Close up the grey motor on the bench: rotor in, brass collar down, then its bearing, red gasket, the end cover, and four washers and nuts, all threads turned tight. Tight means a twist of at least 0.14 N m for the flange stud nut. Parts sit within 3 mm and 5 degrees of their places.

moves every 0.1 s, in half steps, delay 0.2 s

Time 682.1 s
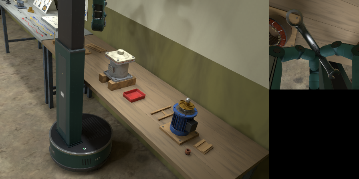C531 R445661784503600500542499409007t500493635i518510637m494504636e452651722

R499498498i489494492m510494492
Rt500507496i488493492
Rt500507495i488493491m511493491
Rt500508495i487492491m512493490 B499500500
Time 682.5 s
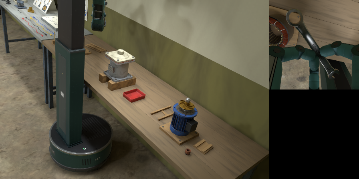C531 R444661783500600500539500408007t500493635i518510637m494504636e452651722

Rt500508494i486492490 B491500500
Rt500509494m513492489 B478500500
Rt500509493i485491488m514492488 B463500500
Rt500510493i484491488m515492488 B451500500
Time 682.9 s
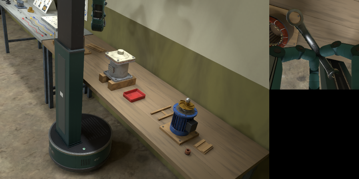C531 R443661783500600500539500408006t500494635i518510637m494504636e451651721

R488496491i484490487m515491487 B445500500
Rt500511492i483490486m516491486 B445500500
Ri482490486 B451500500
Rt500511491i482490485m517490485 B462500500
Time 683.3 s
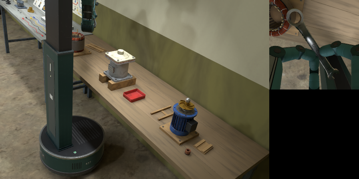C531 R425661769500600500539500408006t500494635i517510637m494503636e436651709

Rt500512491i481489484m517490484 B477500500
Rm518490484
Rt500513490i480489483m518489483 B500500496
Ri480488482m519489482 B502500489
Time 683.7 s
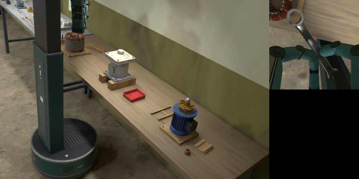C531 R413660759500600501539500408005t500494635i517510638m494503636e423651699

Rt500513489i479488481 B500500482
Rt500514489m520489481 B500500475
R496498495t500514488i478487480m520488480 B500500469
Ri478487479 B500500462
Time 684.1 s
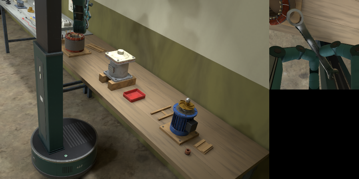C531 R419661761500600500536500407005t500494635i517510638m494503636e424651698

Rt500515488m521488479 B499500457
R504500502t500515487i477487477m522487478 B500500451
Rt500516487i476486477 B500500446
Rt500516486i476486476m523487476 B500500441
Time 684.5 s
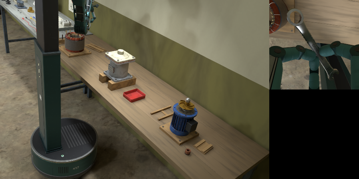C531 R430661758500600500524500403005t500494635i517510638m494503635e427651696

B500500436
Rt500517485i475486474m523486475 B500500432
R502500499 B500500428
Ri474485473m524486473 B500500425
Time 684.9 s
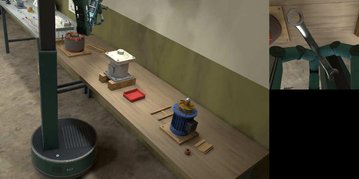C531 R447661752500600500506500400005t500494635i517510638m494503635e433651692

R502500499500502500500t500518484i474485472m525486473 B500500421
Ri473485472 B500500420
B500500417
B500500416
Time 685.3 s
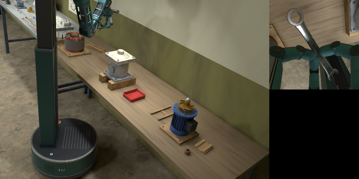C531 R466661741500600500482500402005t500494635i517510638m494503635e439651686

Rm525486472 B500500415
B500500415
B500500416
B500500416
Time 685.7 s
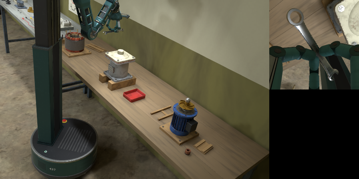C531 R484661723500600500458500409005t500494635i517510638m494503635e443651677

B500500418
B500500420
B500500422
B500500425
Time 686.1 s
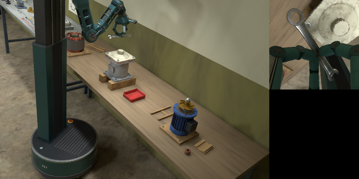C531 R497661702500600500437500423005t500494635i516510638m494503635e446651668

B500500429
B500500433
B500500437
B500500441
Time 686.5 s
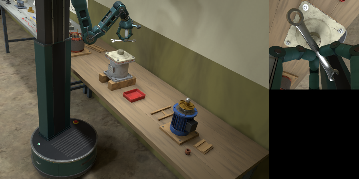C531 R503661684500600500423500437005t500494635i516510638m494503635e446651659

B500500447
R500498503 B500500453
B500500459
B500500464
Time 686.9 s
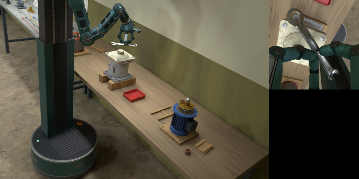C531 R505661665500600500412500453005t500494635i516510638m494503635e444651652

R500500500 B500500470
R500500500500498500500 B500500477
B500500484
R501500502 B500500491
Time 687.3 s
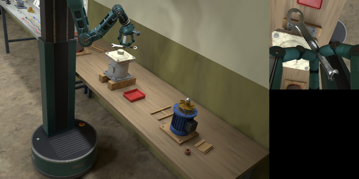C531 R504661655500600500407500462005t500494635i516510638m494503635e443651648

B502500498
B513500504
R500500500 B528500510
B540501515
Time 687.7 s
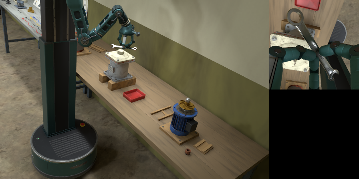C531 R504661653500600500407500464005t500494635i516510638m494503635e443651647

B541501516
B532500511
B516500504
B503500506
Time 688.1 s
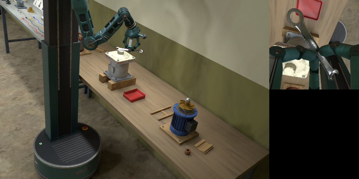C531 R515661643500600500408500460005t500494635i516510638m494503635e452651636

B498500513
B498500523
B499500532
B500500541
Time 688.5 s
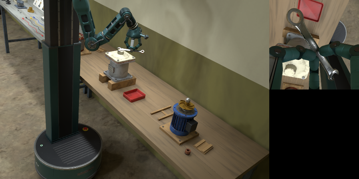C531 R515660646500600500410500457005t500494635i516510638m494503635e455651634

R508502494 B501500549
B501500557
B500500564
B499500569
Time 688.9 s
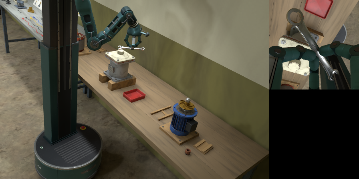C531 R516661657500600500416500446005t500494635i516510638m494503635e456651639

B499500574
B500500577
B501500580
B501500581
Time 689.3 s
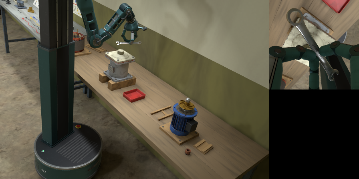C531 R511661679500600500429500429005t500494635i516510638m494503635e457651647

B500500581
B499500580
B500500578
B500500574
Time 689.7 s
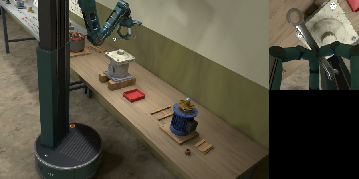C531 R502661700500600500449500414005t500494635i516510638m494503635e457651656

B500500569
B500500563
B500500556
B500500549
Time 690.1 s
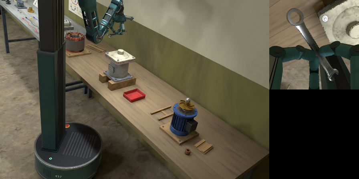C531 R488661717500600500469500405005t500494635i516510638m494503635e454651664

B500500541
B500500532
B500500522
B500500512
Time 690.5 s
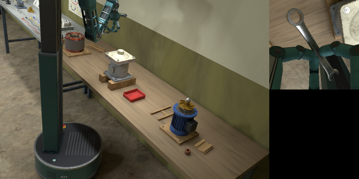C531 R478661726500600500482500402005t500494635i516510638m494503635e451651669

R503500498 B503500504
B514500500
B529500499
B542500499
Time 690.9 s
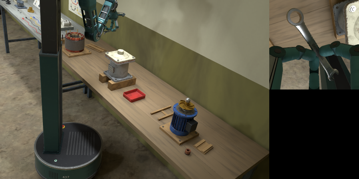C531 R476661728500600500485500401005t500494635i516510638m494503635e451651671

R514502502 B547500500
B543500500
B532500500
B515500500
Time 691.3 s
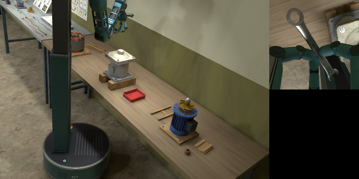C531 R495661730500600500485500401005t500494635i516510638m494503635e466651672

hold
hold
hold
hold
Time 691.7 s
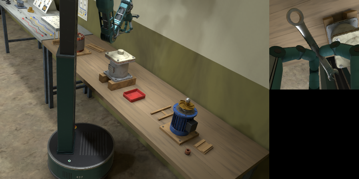C531 R500661730500600500485500401005t500494635i516510638m494503635e475651674

hold
hold
hold
hold
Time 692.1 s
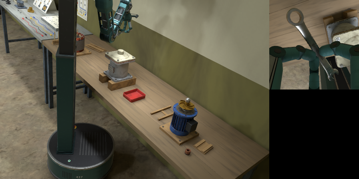C531 R500661730500600500485500401005t500494635i516510638m494503635e474651673

hold
R498500501500496500500
R500502503497490500500
R495506506494480499500
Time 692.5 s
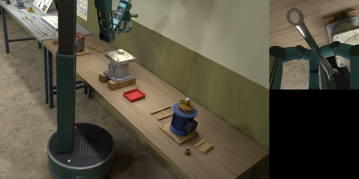C531 R499661730500600500486500401005t500494635i516510638m494503635e475651673

R487508510494472499500
R481512512496468498500
R478514514497466500500
R477518515497464500500
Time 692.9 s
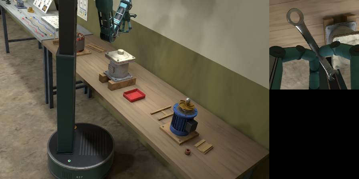C531 R498662732501600497502497400005t500494635i516510638m494503635e475651675

R478520514497462500500
R480524513498462501500
R480526510500464503500
R481528505500464503500
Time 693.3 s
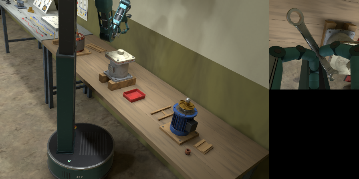C531 R493666735503600495526495404005t500494635i516510638m494503635e474651676

R483528501500462500500
R485530497502462499500
R490534493503464500500
R495538486504466502500
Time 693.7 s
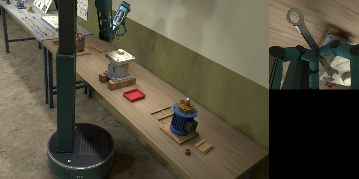C531 R489673736504600496555494417005t500494635i516510638m494503635e473651675

R498540481504470502500
R499534483503480500500
R501526489502490499500
R502514496500496500500
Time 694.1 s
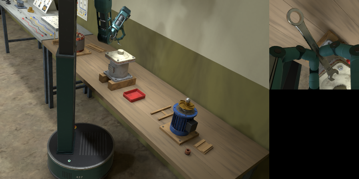C531 R488681733503600499573497432005t500494635i516510638m494503635e472652670

R500506500500498500500
hold
hold
R491498502
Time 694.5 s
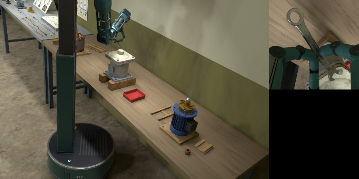C531 R488684732504600500576497435005t500494635i516510638m494503635e471653668

R482498506500498500500
R464500512500496503500
R449502519500496503500
R435510524500494503500
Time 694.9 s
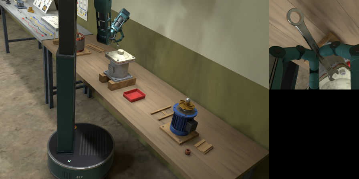C531 R485684733504600500576497435005t500494635i516510638m494503635e470653668

R428522528501492504500
R433542524501492504500
R445562520500494503500
R457574516501494502500
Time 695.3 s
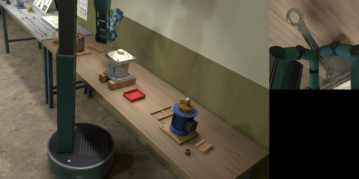C531 R473686738501600500579499439005t500494635i516510638m494503635e468653669

R464580512
R469582512501496502500
R470584510500496500500
R470584510502496499500
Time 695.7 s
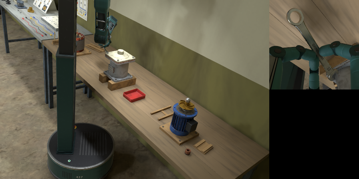C531 R461704742500600499582499442005t500494635i516510638m494503635e465653667

R473584511505496496500
R476586508507498490500
R484586505509498483500
R490580500513498477500
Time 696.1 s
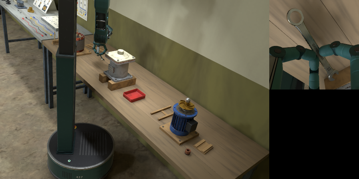C531 R455723744503600501583498445005t500494635i516510638m494503635e464653669

R496570498516500475500
R498556497513500480500
R499540498507500487500
R498526501
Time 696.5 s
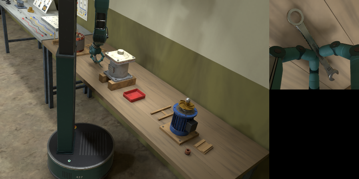C531 R454740745519598509583489445005t500494635i516509638m494503635e462653670

R501516502
R501508502t500517485i475485474m524486475
Rt500514488i478488479m520488480
R499500498t500513490i480488481m519489483
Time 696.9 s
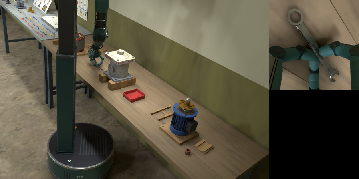C531 R454745745523597511582487444005t500494635i516509638m494503635e461652672

Rm519489482
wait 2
Rt500510491i482489483m516491485
Rt500499497i490494490m504498493
Rt500486502i501501497m489506500
Rt500481502i506503498m484509502
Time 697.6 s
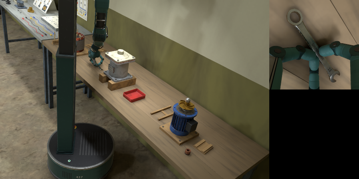C531 R454745745523597511582487445005t500494635i516510638m494503635e461652673

Ri507504499m482510503
Rt500491501m487508502
Rt500497500i502501500m496503500
Rm501500500
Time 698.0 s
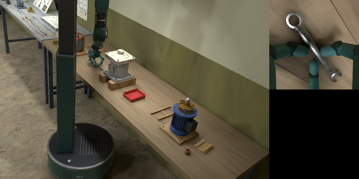C531 R454745745523597511582487444029t500477636i520512636m481511636e461652673

Ri499500500
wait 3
R500496500
R500490500
R500482500500500503500
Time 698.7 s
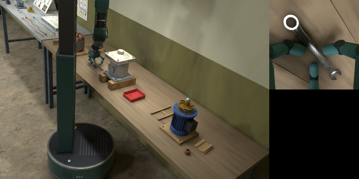C531 R454745745523597511582487444035t500474636i522513636m478513636e461652672

R501478502498500507500
R504474502494502512500
R504472502489502519500
R502472503489502521500
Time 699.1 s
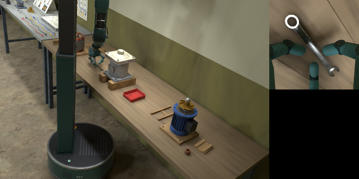C531 R454742745521597511583488445035t500474636i522513636m478513636e461653671

R504472505489502521500
R504476505491502517500
R501484502494502512500
R500492500498500507500
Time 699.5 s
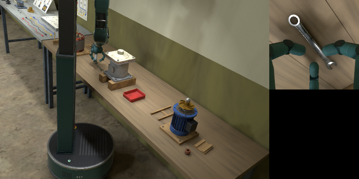C531 R454736745506600503583496444035t500474636i522513636m478513636e463652673

hold
hold
hold
R500508500498500501500
